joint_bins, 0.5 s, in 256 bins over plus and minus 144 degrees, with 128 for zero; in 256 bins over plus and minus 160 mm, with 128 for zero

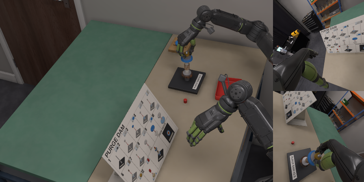R joints 147 96 -118 90 92 -83 -13, 393 -561 193, -1 0 -100, 99 13 -1, 18, tips 16 31 124, 23 65 125, 5 63 125, -10 41 57, -22 41 52. L joints 114 21 -70 81 -105 103 -125, 525 75 364, 0 0 -100, -100 0 0, 96, tips 15 12 123, 21 -106 124, 4 -106 125, -13 -107 122, -28 -104 102. Torso joints 397. Base. Camera 838 887 1459, -8 -71 -70, -97 21 -10

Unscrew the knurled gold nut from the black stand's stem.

113 110 126 97 159 110 66 9 128 128 128 128 128 128 128 128 128 127 129 127 128 128 128 128 128 128 128 128 128 128 255 128 128 128 128 128 128 128 128 128 128 128 128 128 128 128 128 128 128 128
